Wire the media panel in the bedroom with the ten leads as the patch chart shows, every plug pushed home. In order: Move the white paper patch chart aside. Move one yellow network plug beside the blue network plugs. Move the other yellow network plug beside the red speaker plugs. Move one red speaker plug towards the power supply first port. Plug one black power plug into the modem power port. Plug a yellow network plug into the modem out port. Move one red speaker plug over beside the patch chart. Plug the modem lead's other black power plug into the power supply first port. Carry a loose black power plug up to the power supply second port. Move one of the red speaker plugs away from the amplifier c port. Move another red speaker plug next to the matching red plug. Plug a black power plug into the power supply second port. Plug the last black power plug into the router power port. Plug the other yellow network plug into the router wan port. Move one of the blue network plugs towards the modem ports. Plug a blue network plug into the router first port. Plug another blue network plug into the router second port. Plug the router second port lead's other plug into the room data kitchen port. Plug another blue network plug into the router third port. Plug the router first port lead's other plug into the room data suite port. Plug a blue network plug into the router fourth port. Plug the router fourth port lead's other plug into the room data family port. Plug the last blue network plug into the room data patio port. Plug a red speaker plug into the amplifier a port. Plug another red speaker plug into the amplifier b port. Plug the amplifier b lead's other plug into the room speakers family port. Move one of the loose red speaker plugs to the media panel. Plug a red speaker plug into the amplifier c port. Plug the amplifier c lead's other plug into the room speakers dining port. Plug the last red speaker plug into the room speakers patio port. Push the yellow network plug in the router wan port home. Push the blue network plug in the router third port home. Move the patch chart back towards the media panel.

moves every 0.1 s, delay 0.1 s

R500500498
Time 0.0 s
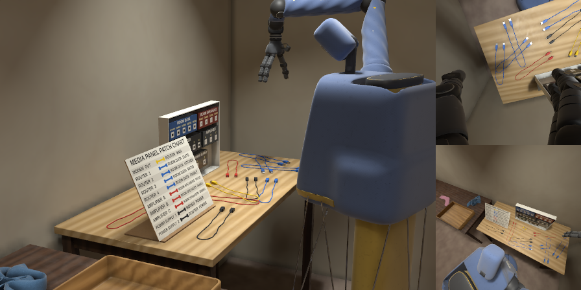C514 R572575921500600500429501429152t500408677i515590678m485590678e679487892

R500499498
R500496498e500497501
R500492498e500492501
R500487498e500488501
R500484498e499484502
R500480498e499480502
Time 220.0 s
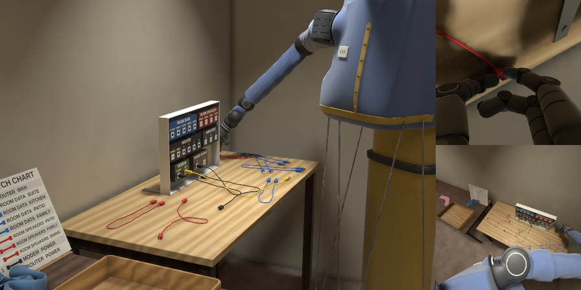C514 R484683953438578511434456439000t500473667i515499670m485475619e613536932

hold
hold
Rt500501501i500516508
Rt500503500i500522509
Rt500504498i500526509
Rt500501500i500515506
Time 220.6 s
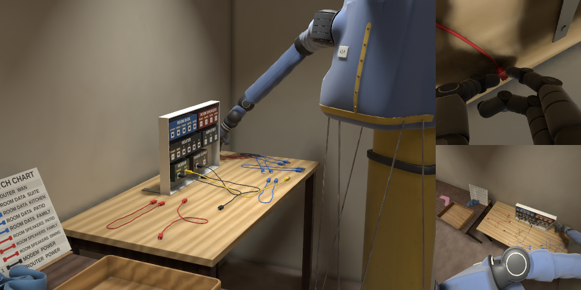C514 R484683953438578511434456439000t500475668i515514678m485475619e613536932

Rt500497502i500498501
Rt500496503i500490498
Rt500497503i500490497
Rt500498502i500494498
hold
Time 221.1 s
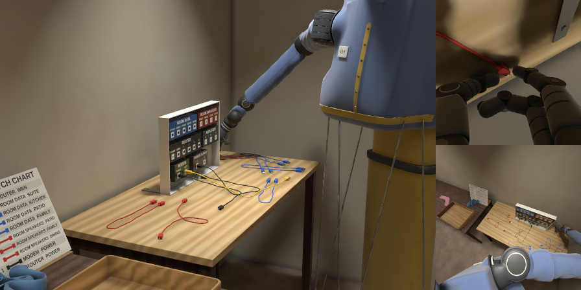C514 R484683953438578511434456439000t500472670i515515679m485475619e613536932

hold
R501486498
R503472496
R514465485501498499500
R527467473502495499500
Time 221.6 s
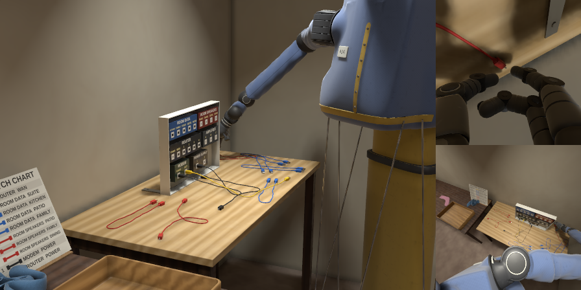C514 R485675952438578511434456438000t500471671i515513678m485475619e616532932

R537478463503493499500e533479499
R543492458504492498500e529486498
R545499455504492498500e527487497
R544501454504492498500e526488497
R543500453504491498500
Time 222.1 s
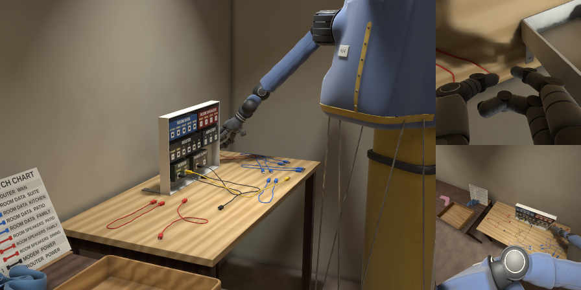C514 R507667930439579509442464427000t500471671i515513678m485475619e635519932

R542500452504490498500
R540498450505489498500e517486497
R538499448505489498500e516491497
R535499447506488499500e513494497
R532498446507486499500e509494498
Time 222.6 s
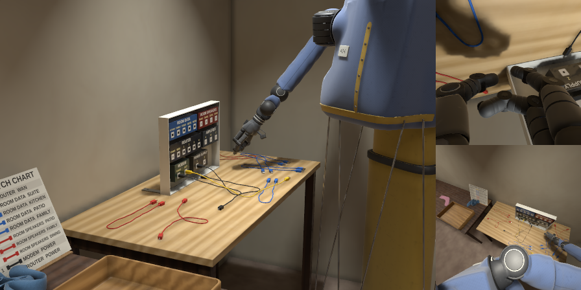C514 R528665904440580505456473414000t500471671i515513678m485475619e645513930

R524499442508484498500e501499500
R512496441510482499500e493503503
R496498445510480500500e483511504
R482497452510480500500e492526501
R468499461510482500500e491534501
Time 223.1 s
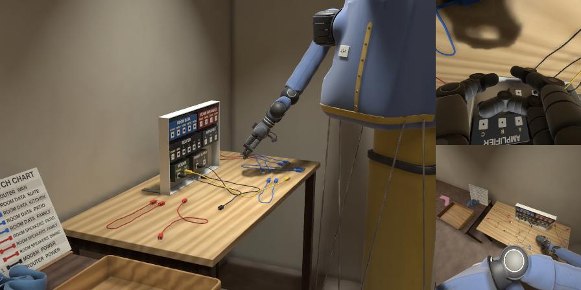C514 R533664878441580501483489402000t500471671i515513678m485475619e643516930

R457501469509484501500e480536502
R457504478506488501500e481537500
R467507487503494501500e503545493
R479508494501498500500e521548488
R485508496e521548485
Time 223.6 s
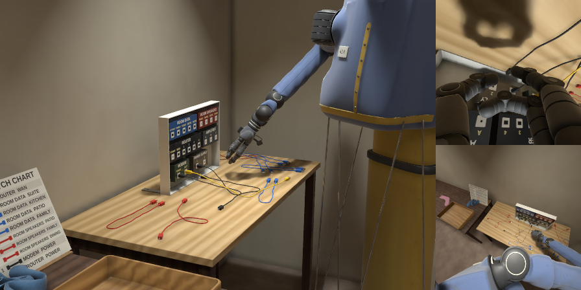C514 R513666865439579498504500400000t500471671i515513678m485475619e643543928

R485508496500499500500e515543486
R484508496e507538487
R483509496e505538486
R480511495e504546482
R477514495501500500500e502554477
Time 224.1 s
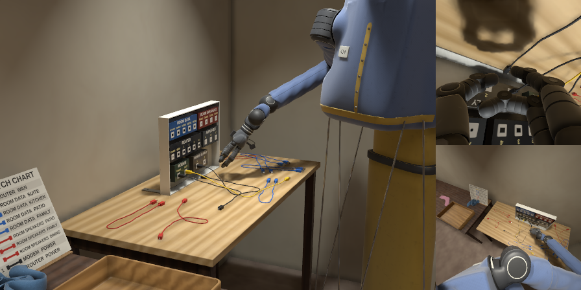C514 R506670863439579497505500400000t500471671i515513678m485475619e648561921

R477514495e498552476
R481511496e496540480
R487508497500500499500e495526487
R494504498e496512494
Re497503499
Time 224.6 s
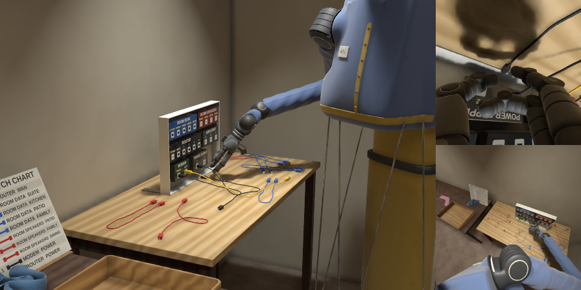C514 R496676862439579497505501400000t500471671i515513678m485475619e649584910

hold
hold
hold
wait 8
R499507496e505517488
R498512493e505526481
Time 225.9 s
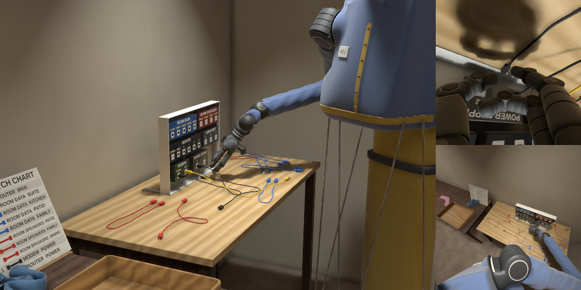C514 R496676861440580497505501400000t500471671i515513678m485475619e649585910

R498510494e502518487
R499503498500499500500e498504498
Re498500501
hold
hold
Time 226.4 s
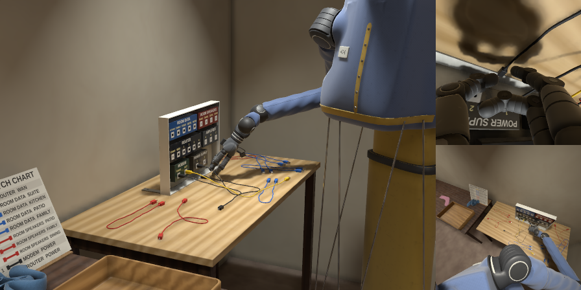C514 R495679860440580497506500400000t500471671i515513678m485475619e651593904

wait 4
R500501499
hold
hold
hold
R503493500e495483513
R507485500e492465525
R513477500e490448533
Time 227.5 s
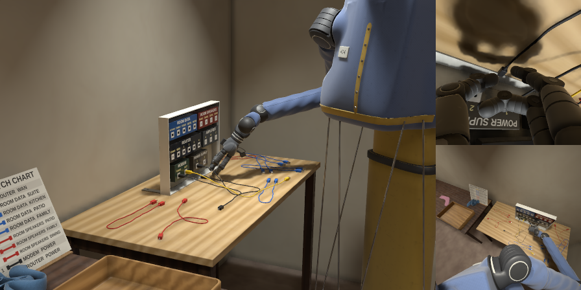C514 R496678860440580497506500400000t500471671i515513678m485475619e650591906

R518473498e490438535
R521471497e495440529
R523472496
R523473496
R523474496
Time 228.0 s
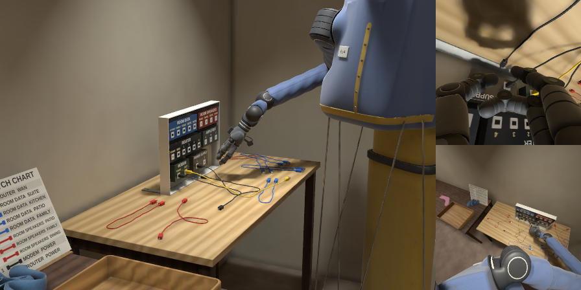C514 R506662860440580497506501400000t500471671i515513678m485475619e651561920

R519478497e509467508
R515483498e499461512
R509488498e493464512
R506493498e494474508
R503497498e496486504
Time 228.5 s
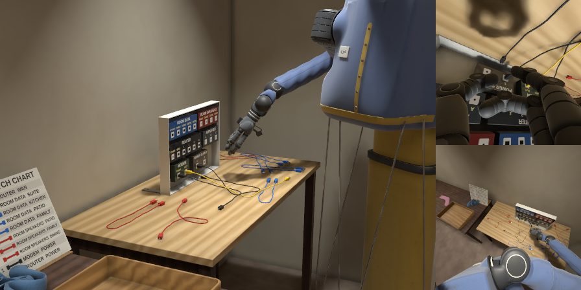C514 R514653859440580497506501400000t500471671i515513678m485475619e653548924

Re499494502
hold
hold
hold
hold
hold
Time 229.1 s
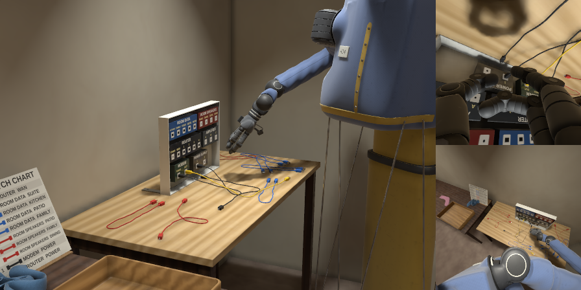C514 R515652859440580497506501400000t500471671i515513678m485475619e652544925

R499502499
hold
R500501498
hold
hold
Re491489505
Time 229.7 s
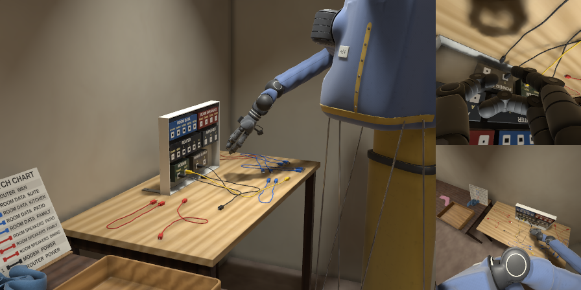C514 R515652859440580497506501400000t500471671i515513678m485475619e652544925

Re483479509
Re479475510
Re478475509
R499501498500500500500e477475509
Re476475508
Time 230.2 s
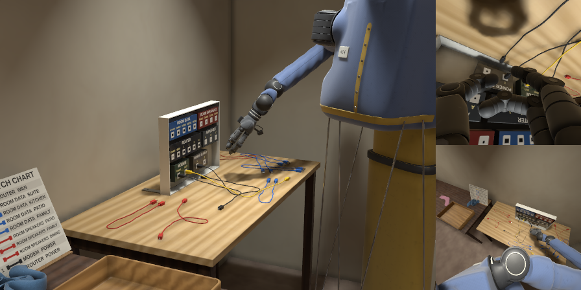C514 R515652859440580497506501400000t500471671i515513678m485475619e644536928

R500501498e478477507
R500501498500500500500e476477506
Re478477506
Re478478505
R500501498e477478505
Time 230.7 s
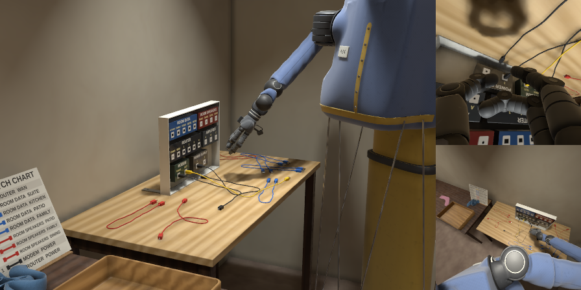C514 R515652859440580497506500400000t500471671i515513678m485475619e632524932

Re475480503
Re475480502
Re478481502
R501501498e478483501
Re478485500
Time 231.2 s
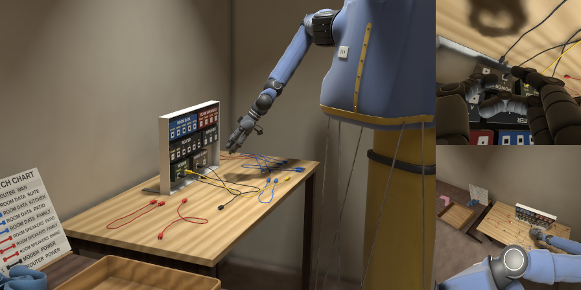C514 R515652859440580497506500400000t500471671i515513678m485475619e617512933

R500501498e475483500
Re477484500
Re478485499
Re479487498
R501501499500500500500e480486498
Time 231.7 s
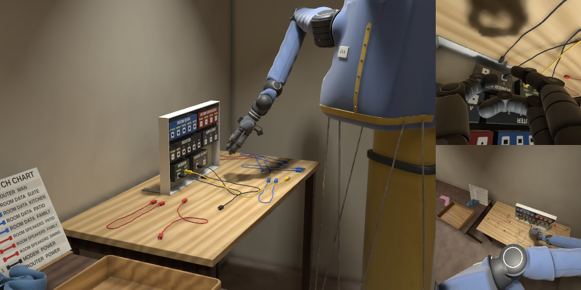C514 R515652859440580497506501400000t500471671i515513678m485475619e605505933

Re479487497
R500501498e478488497
Re480490497
Re482490497
R501501499e483490497
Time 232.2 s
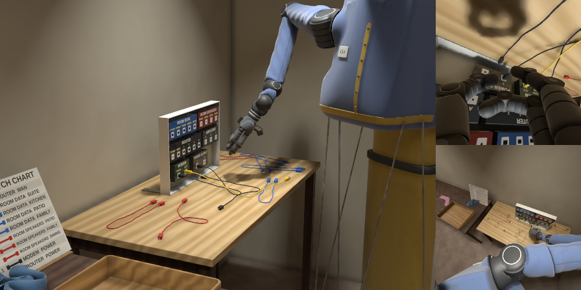C514 R515652859440580497506500400000t500471671i515513678m485475619e596500932

Re482491496
Re483491496
Re484492496
Re484492496
R501501499e485493496
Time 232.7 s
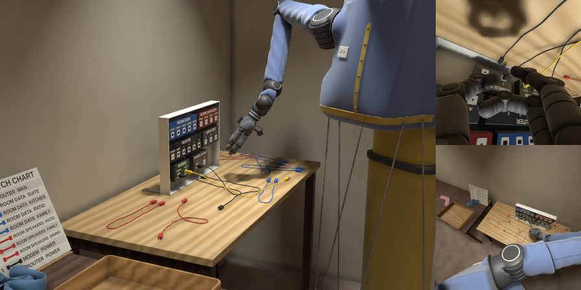C514 R515652859440580497506501400000t500471671i515513678m485475619e584496929

Re485493496
Re486493496
Re487493496
Re486494495
R502501498e487494496
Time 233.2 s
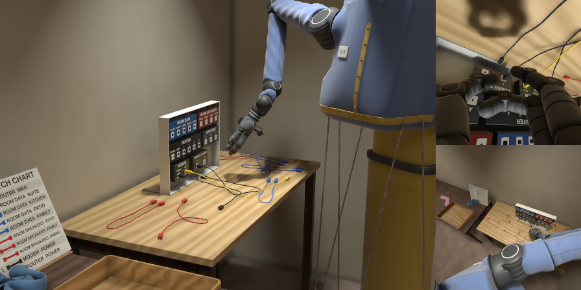C514 R515652859440580497506501400000t500471671i515513678m485475619e576493927

Re488496496
Re488495496
Re488493496
Re488495495
Re489496495
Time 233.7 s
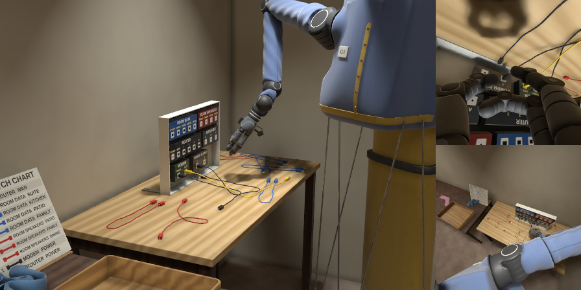C514 R515652859440580497506501400000t500471671i515513678m485475619e569491924

Re490495496
R502501499499500500500e491494496
Re490495495
Re489495495
Re490496495
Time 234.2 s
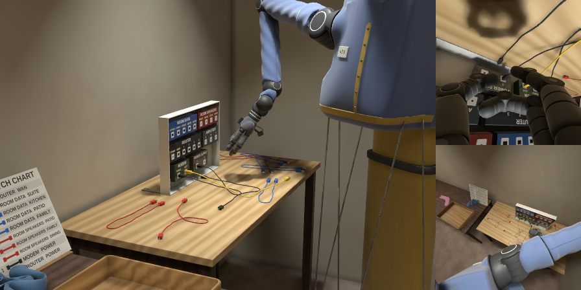C514 R515652859440580496506500400000t500471671i515513678m485475619e564490922

Re490496495
Re490496495
Re491497495
R501500500e491496495
Re491496495
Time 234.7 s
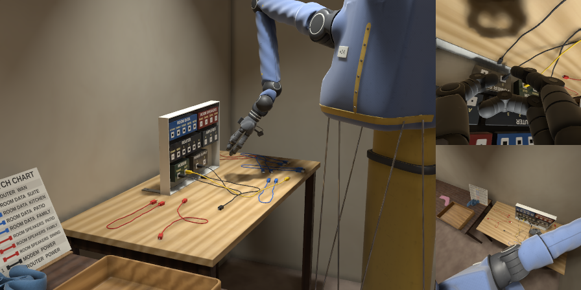C514 R515652859440580496506500400000t500471671i515513678m485475619e558489920

R502501500500501500500e490496495
Re491498495
Re491498495
hold
hold
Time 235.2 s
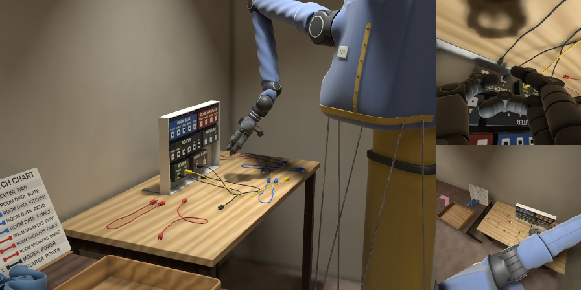C514 R515652859440580497506500400000t500471671i515513678m485475619e553489917

hold
hold
B501502498
B504508493
B508517487
B512525481
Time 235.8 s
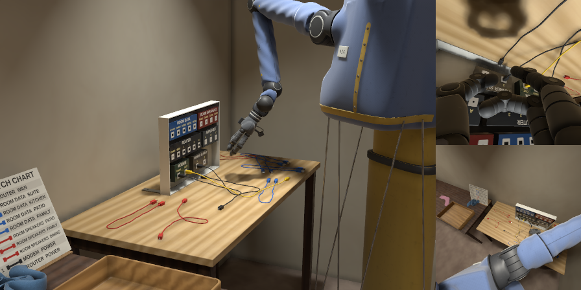C514 R516652859440580497504500400000t500471671i515513678m485475619e557489916

B516532475
B520539469
B524545463
B527550459
B529555455
